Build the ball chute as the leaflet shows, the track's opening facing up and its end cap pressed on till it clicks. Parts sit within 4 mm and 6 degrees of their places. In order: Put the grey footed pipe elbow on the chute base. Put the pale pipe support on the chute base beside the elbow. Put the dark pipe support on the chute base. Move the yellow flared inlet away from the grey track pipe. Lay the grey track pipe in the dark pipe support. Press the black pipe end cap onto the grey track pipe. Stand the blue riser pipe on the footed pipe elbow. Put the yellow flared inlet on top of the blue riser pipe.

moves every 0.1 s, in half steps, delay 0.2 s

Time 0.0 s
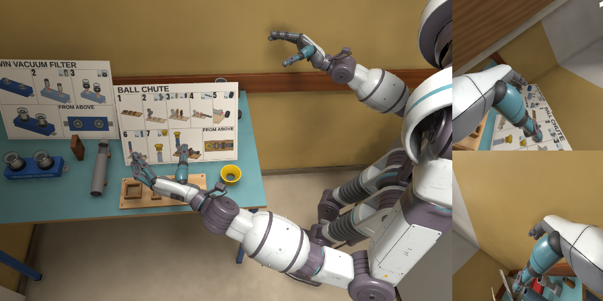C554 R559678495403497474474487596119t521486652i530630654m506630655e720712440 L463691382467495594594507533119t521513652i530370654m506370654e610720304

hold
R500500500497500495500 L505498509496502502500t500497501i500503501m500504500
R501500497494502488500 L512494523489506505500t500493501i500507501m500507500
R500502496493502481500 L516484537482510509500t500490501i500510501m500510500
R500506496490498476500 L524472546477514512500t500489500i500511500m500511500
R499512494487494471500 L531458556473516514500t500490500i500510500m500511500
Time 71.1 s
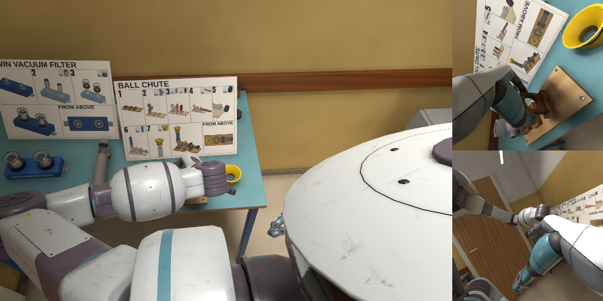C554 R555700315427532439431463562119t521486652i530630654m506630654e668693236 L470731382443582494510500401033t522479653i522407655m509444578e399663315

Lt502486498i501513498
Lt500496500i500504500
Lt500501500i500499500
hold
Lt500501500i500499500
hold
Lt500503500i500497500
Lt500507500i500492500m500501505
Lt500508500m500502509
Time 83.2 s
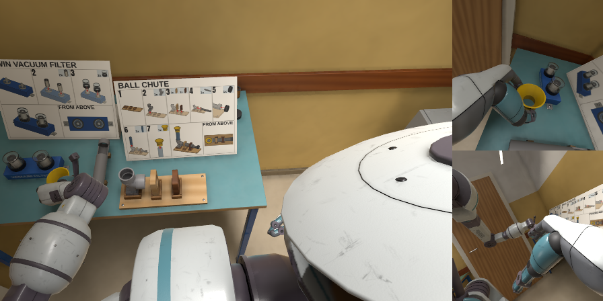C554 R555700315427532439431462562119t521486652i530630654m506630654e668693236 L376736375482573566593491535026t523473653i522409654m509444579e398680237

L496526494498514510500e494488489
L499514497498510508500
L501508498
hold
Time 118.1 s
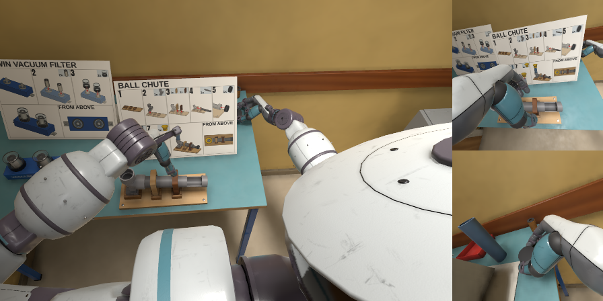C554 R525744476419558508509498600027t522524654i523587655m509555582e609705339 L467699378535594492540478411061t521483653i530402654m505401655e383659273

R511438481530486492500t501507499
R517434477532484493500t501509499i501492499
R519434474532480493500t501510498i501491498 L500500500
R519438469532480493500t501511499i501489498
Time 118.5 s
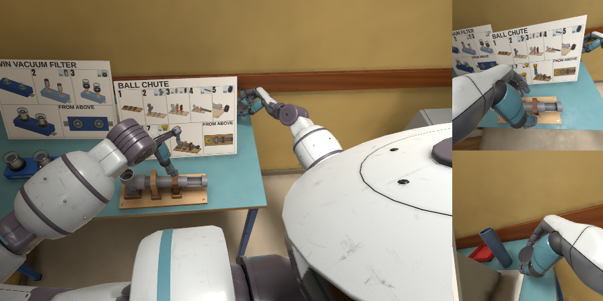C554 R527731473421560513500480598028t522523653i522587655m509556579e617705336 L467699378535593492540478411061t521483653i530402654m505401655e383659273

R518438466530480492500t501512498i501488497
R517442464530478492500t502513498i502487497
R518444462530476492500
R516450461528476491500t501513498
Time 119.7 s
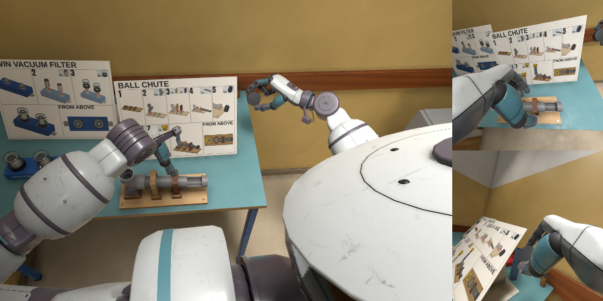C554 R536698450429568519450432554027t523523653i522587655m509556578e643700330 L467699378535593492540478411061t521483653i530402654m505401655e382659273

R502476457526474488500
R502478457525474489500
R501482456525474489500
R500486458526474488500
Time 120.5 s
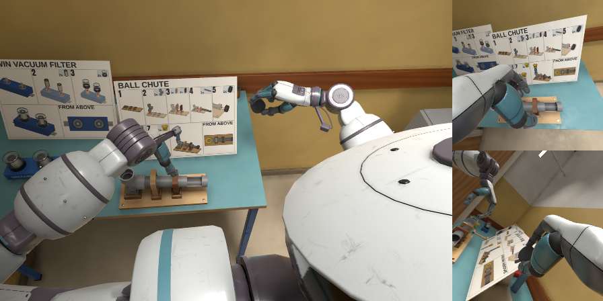C554 R537689431434572523427432503027t523523653i522587655m509556578e649697329 L467699378535594492540478411061t521483653i530402654m505401655e382659273

R493502459523474489500
R494504462521476488500e511484510
R496502476514484493500e509486509
R500500491505492498500e502494505
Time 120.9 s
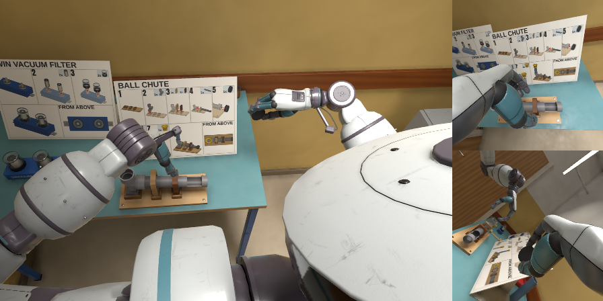C554 R536689422436573524423441476027t523523653i522587655m509556578e651695331 L467699378535594492540478411061t521483653i530402654m505401655e383659273

hold
hold
R499498502498500499500
hold
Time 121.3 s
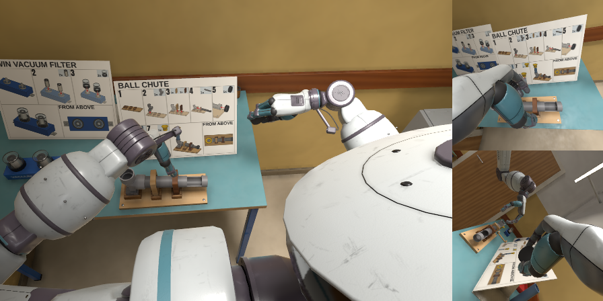C554 R536689420437573524423444470027t523523653i522587655m509556578e651694331 L467699378534594492540478411061t521483653i530402654m505401655e383659273

R498502490505494498500
R495508473516484494500t502513498i501488498
R491512463523476489500
R488514459526474488500
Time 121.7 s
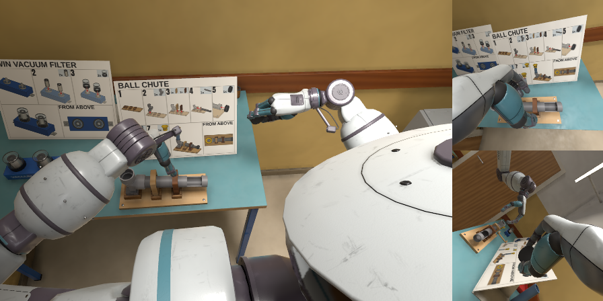C554 R535690419437574524423446466027t523523653i522587655m509556578e651694331 L467699378534594492540478411061t521483653i530402654m505401655e383659273

R487518461525474489500
R486524463523472489500
R486526463523472489500
R484528464523472489500
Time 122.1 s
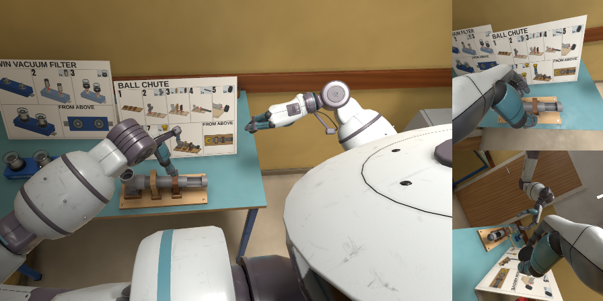C554 R533693410438574527428461442027t524524653i522587655m509556578e651692333 L467699378534594492540478411061t521483653i530402654m505401655e383659273

R484532464523472489500t500511499i501489498
R483532466523472489500t500513498i501488497
R480538467524472491500
R478542468524472491500
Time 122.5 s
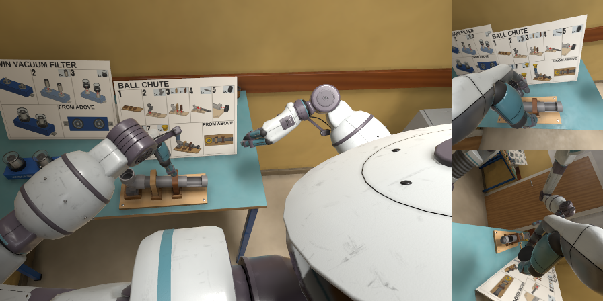C554 R529700402439574527440479423028t524523654i522587655m509556578e650692335 L467699378534594492540478411061t521483653i530402654m505401655e383659273

R477546469522472490500
R476546471522472490500
R475550473522472490500
R472554474522472490500
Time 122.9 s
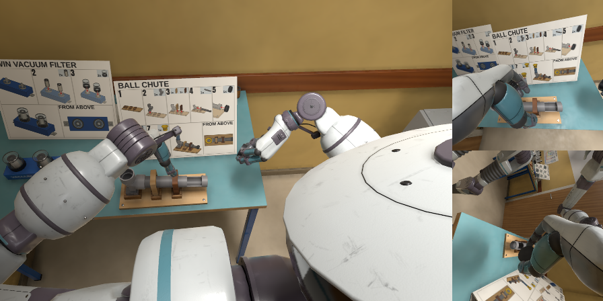C554 R524709395438573528457497410027t524524654i522587655m509556578e647693336 L467699378534594492540478411061t521483653i530402654m505401655e383659273

R467556476523470493500
R464560477523470493500
R463560481520472494500
R459558483518472495500
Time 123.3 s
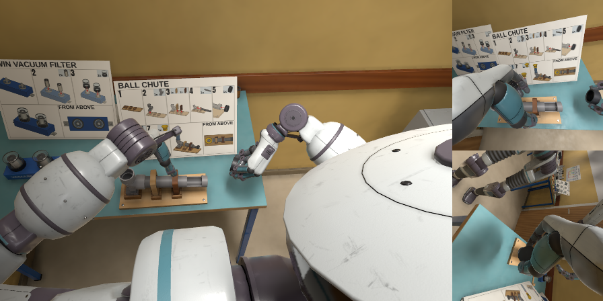C554 R517721390436572526478516404027t524524654i522587655m509556578e642694338 L467699378534594492540478411061t521483653i530402654m505401655e383659273

R459554488518474495500
R462546491515478496500
R470538493512484497500
R474526494508488497500
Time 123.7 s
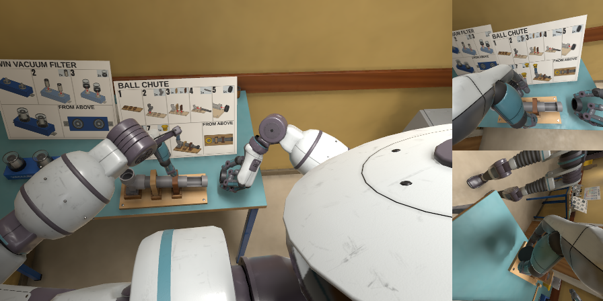C554 R509733387433571523499530405027t524524654i522587655m509556578e634696341 L467699378534594492540478411061t521483653i530402654m505401655e383659273

R483516499505492498500
hold
hold
hold
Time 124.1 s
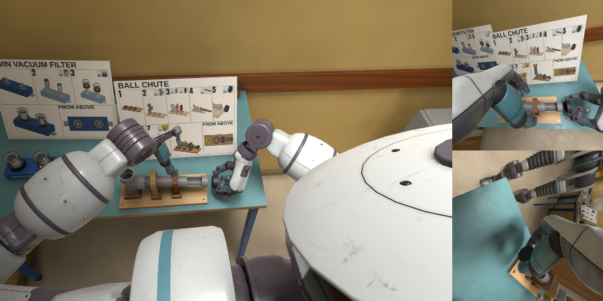C554 R504739386433571521507535407027t524524654i522587655m509556578e630696343 L467699378534594492540478411061t521483653i530402654m505401655e383659273

hold
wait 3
R500496500
hold
hold
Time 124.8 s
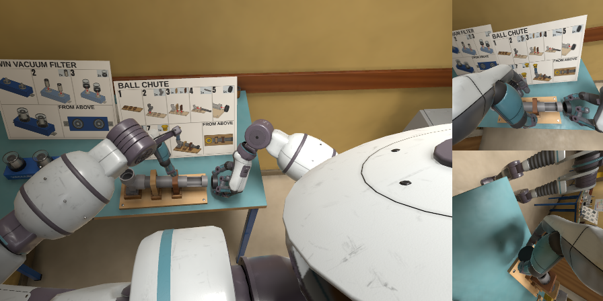C554 R504738386433571521507535407027t524524654i522587655m509556578e630696343 L467699378534594492540478411061t521483653i530402654m505401655e383659273

hold
R498500499
R494498499
R492496498499500502500
R492494498
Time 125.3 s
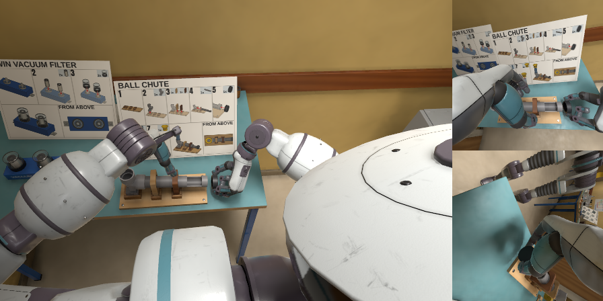C554 R503738386433571521507535407027t524524654i522587655m509556578e630696343 L467699378534594492540478411061t521483653i530402654m505401655e383659273

R492496498
R492494498
R492496498
R490498498
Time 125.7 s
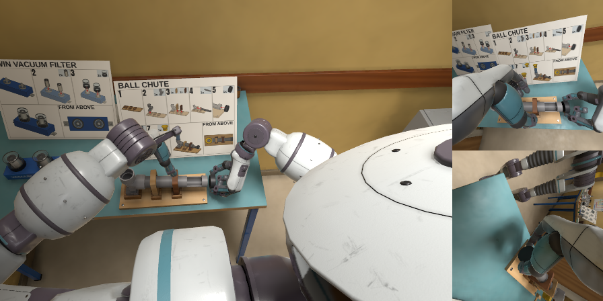C554 R501737385432570521507535406027t524524654i522587655m509556578e628697343 L467699378534594492540478411061t521483653i530402654m505401655e383659273

R489500499
R489498499
R489498499
R488500497
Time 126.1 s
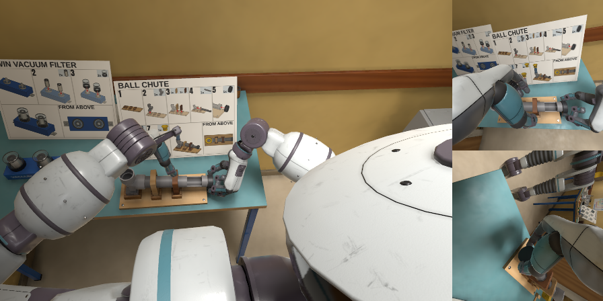C554 R499736385432570521507535406027t524524654i522587655m509556578e627697344 L467699378534594492540478411061t521483653i530402654m505401655e383659273

R488500497
R489498499
R489498499
R489500499
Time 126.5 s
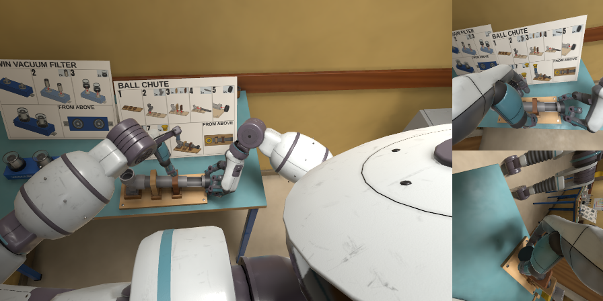C554 R497736385432570521507535406027t524524654i522587655m509556578e625697344 L467699378534594492540478411061t521483653i530402654m505401655e383659273

R489500499501500503500
R490498498
R493498497500500500500
R492498498
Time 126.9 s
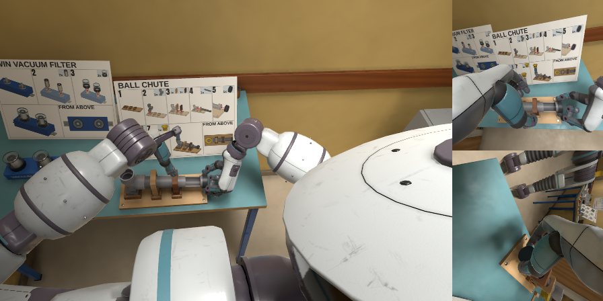C554 R495736385431570521506535407027t524524654i522587655m509556578e623697345 L467699378534594492540478411061t521483653i530402654m505401655e383659273

R491500500
R492500498
Rt498513498
hold
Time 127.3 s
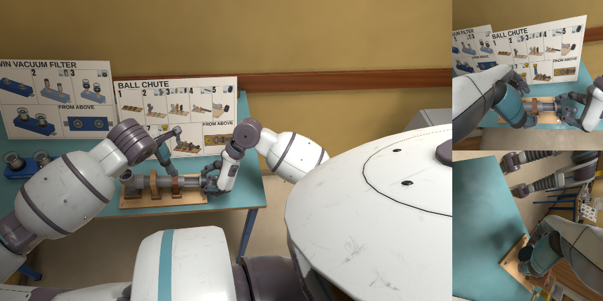C554 R494736385432570521506535407027t525524654i522587655m509556578e622697345 L467699378534594492540478411061t521483653i530402654m505401655e383659273

hold
R494500499t499516497i502485497m500500501
R492498498t500524495i504477494
R492498498t500527494i504474493
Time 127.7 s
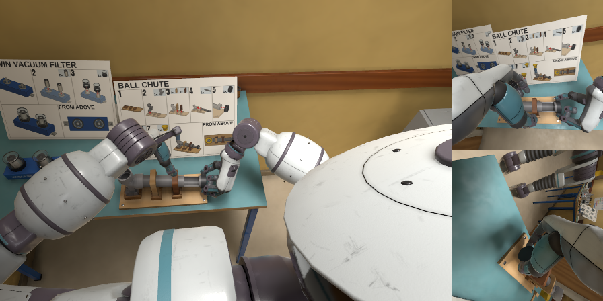C554 R493736385432570522506535407027t524524654i522587655m509556578e622697345 L467699378534594492540478411061t521483653i530402654m505401655e383659273

R492498498t499527494
R489500499
R487500499m500500499
hold
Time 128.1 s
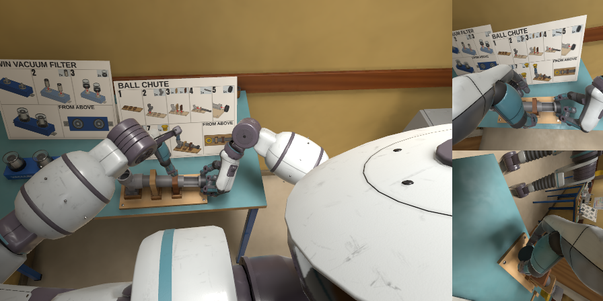C554 R493736385432570522506535406026t525524653i523586655m509556579e621697345 L468699378534594492540478411061t521483653i530402654m505401655e383659273

hold
hold
R500500500
R506500501
hold
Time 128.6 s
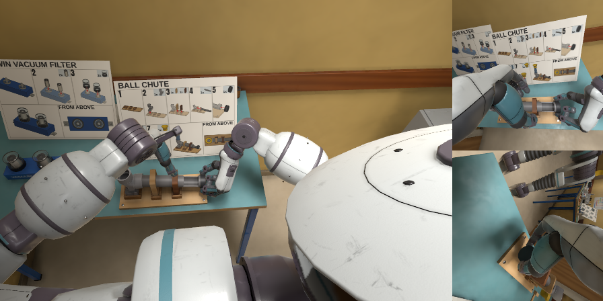C554 R493736385432570522506535407026t524524653i522586655m509556578e622697345 L467699378534594492540478411061t521483653i530402654m505401655e383659273

R503500499
hold
hold
hold
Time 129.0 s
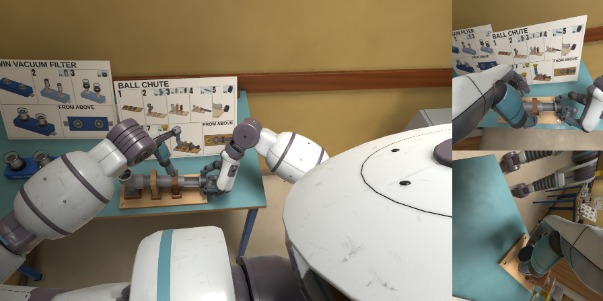C554 R494736385432570522506535407026t524524653i522586655m509556578e622697345 L467699378534594492540478411061t521483653i530402654m505401655e383659273

Rt500521496i503480495
Rt500507499i501493499
Rt500499500i500501500
hold
Rt500499500
Ri500500499
Rt499497500i499502500
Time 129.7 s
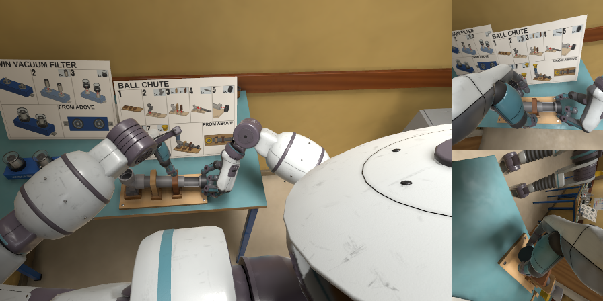C554 R494736385432570521506535407030t524522654i522589655m509556578e622697345 L467699378534594492540478411061t521483653i530402654m505401655e383659273

Rt499494500i499509500m500499504
Rt498490499i499513500m500498508
Rt498490500i499513500m500499510
Rt498490500i500511500m500499509
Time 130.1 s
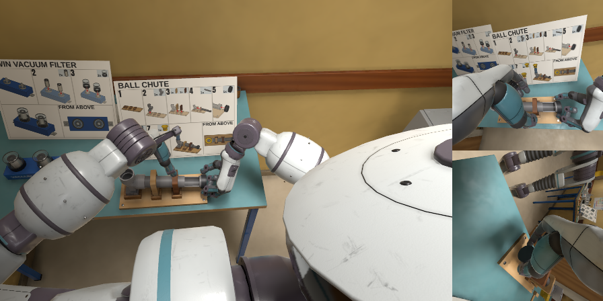C554 R494736385432570521506535407038t523517653i521596655m509555582e622697345 L467699378534594492540478411061t521483653i530402654m505401655e383659273

Ri500508500m500500507
Rt499497500
Ri500502500
hold
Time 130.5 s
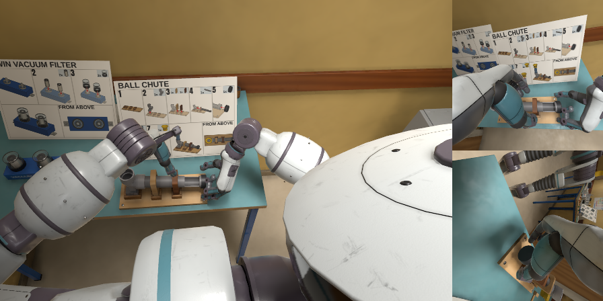C554 R494736385432570521506535407053t521507653i521608655m509554592e622697345 L467699378534594492540478411061t521483653i530402654m505401655e383659273

hold
R517482497 L485502500492504503500
R532466493 L472504498485508504500
R526474497 L478502499
R510492498
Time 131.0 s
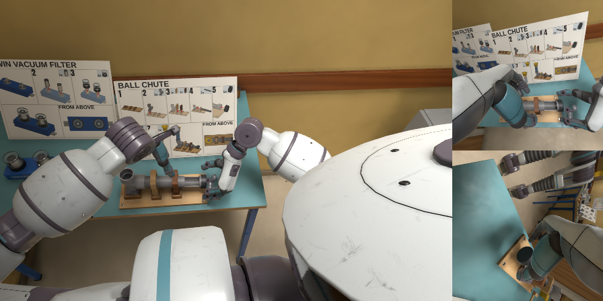C554 R497732384432570522506535407053t521507653i521608655m509554592e626696345 L464699378533594486538474411061t522483653i530402654m505401655e382657274

hold
hold
hold
hold
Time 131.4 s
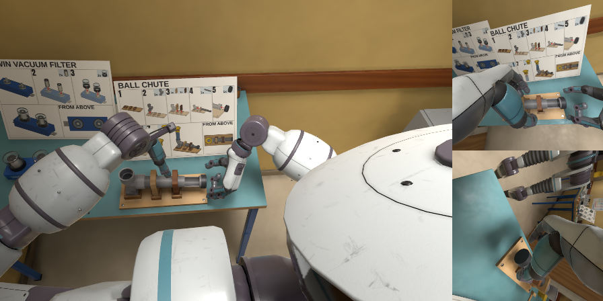C554 R498731383432570521506535407053t521507653i521608655m509554592e627696345 L463699377532593485538472412061t522483653i530402654m505401655e382657274

Ri501501500m500500501 L500500500
Rt500495501i502506501m499502515
Rt500488500i505510501m498517541
Rt501483499i507517499m497553557
Rt501484498i507512499m498570546
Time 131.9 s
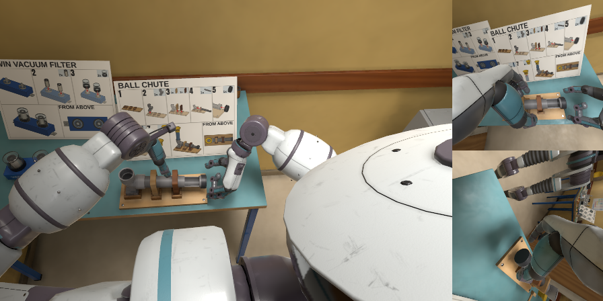C554 R498731384432570521506535407058t521505654i522612655m508554601e627696345 L463699378532593485538473412061t522483653i530402654m505401655e382656274

Ri504509498m499559521
Ri502505499m500530503
Rm500511499
hold
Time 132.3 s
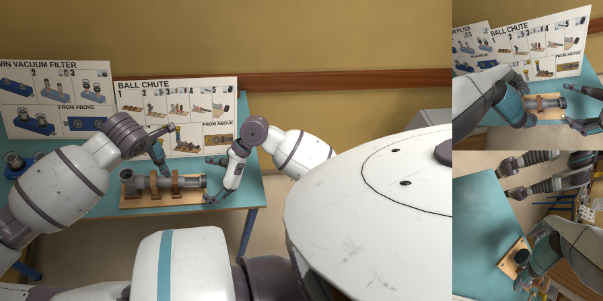C554 R498731384432570521506535407118t522487652i530627654m506623655e627696345 L463699378532593485538472412061t522483653i530402654m505401655e382656274

R510488498499504502500t500503501i500492501m500495500 L481500498493504501500
R529466496497510505500t500506501i500488501m500491500 L449502496482508505500
R545448499496518509500t500509501i500487500m500488500 L418494495477508507500
R548440505493526515500t500511501i500489500m500489500 L404484493480508506500
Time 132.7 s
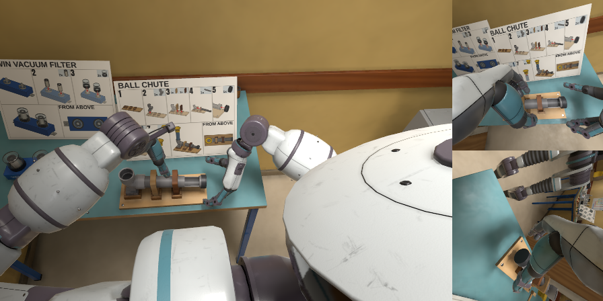C554 R500729383431569523504535406117t522488652i530625655m506626654e630696343 L460699377531593481536470412061t522483653i530402654m505401655e380654274

R545430517490530517500t499511500i500490500m500489500 L397472494485506504500
R543424526487532518500t499511500i500489500m500489500 L394466495490502502500
R542418537485532517500t500510500i500490500m500488500 L393468497498496499500
R542416544481530518500t500510500i500495500m500495500 L391474498505494498500
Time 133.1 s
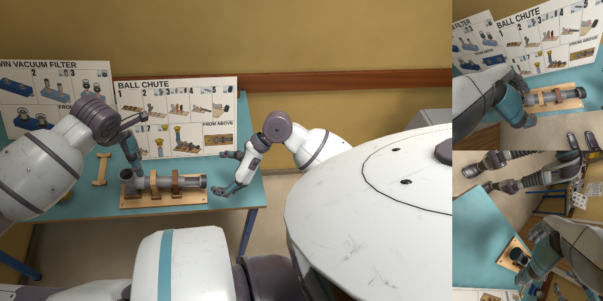C554 R510714386430564533482528406089t521501654i530610655m506612654e642695337 L439695376527591467533459415061t522483653i530402654m505401655e375641270

R542414548479528517500t500509500i500496500m500495500 L391492493511490496500
R539416553479528517500t500501500i500497500m500499500 L394516491519486493500
R537420557479528517500t501508500i500491500m500495500 L404542488524484491500
R535422558477526516500t500501500i500499500m500498500 L416560485528484491500
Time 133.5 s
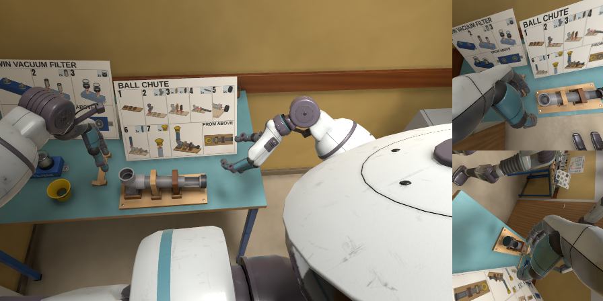C554 R519696395431561540459512410070t521513653i530602654m506603654e649692336 L416692375531591473537462415061t522483653i530402654m505401655e370619256

R531428561475524515500t500502500i500499500 L427570482530482492500
R530432564474524514500i500504500 L438572482530482492500
R527436565471524515500 L448562483528484491500
R525438565471522515500 L461546484526486492500
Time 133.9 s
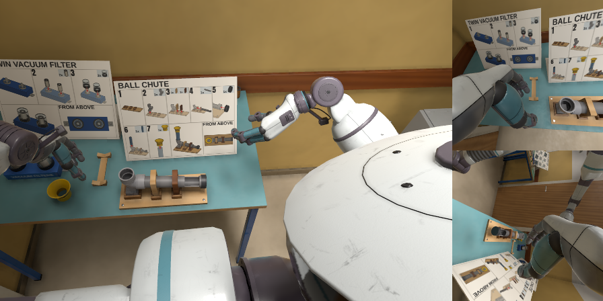C554 R527680408432560542442491419065t522515654i530599655m506601654e650689339 L399704373538592495546477414061t522483653i530402654m505401655e370595252

R523444566472522513500i500501500 L473530487520488494500
R521452565472522513500 L485518491515492496500
R518458566472520513500 L491510496510496498500
R518464566470520513500 L496504498505498498500
